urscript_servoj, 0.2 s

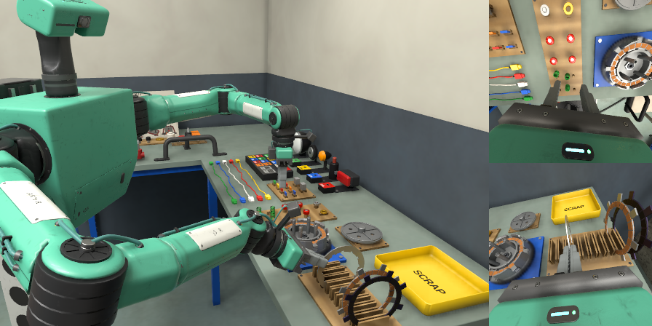R joints 83 32 -102 104 19 -43 78, 691 -9 101, 74 44 -51, 52 -86 0, 2. L joints 91 63 -91 110 91 -90 63, 542 341 145, 0 0 -100, 27 -96 0, 40. Torso joints 641. Base. Camera 714 -750 585, -25 91 -33, 97 26 0
servoj([1.4405, 0.5498, -1.7832, 1.8131, 0.3351, -0.7503, 1.3527]) # right
rq_move(251) # right
servoj([1.5897, 1.0953, -1.5806, 1.9149, 1.5804, -1.5745, 1.0945]) # left
rq_move(163) # left
set_torso([0.641])
set_base([0.000, 0.000, 0.0000])

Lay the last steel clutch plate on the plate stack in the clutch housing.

servoj([1.4849, 0.5545, -1.7903, 1.8327, 0.3784, -0.7588, 1.3468]) # right
rq_move(254) # right
servoj([1.5902, 1.0960, -1.5803, 1.9160, 1.5806, -1.5748, 1.0949]) # left
set_base([0.000, 0.000, -0.0002])
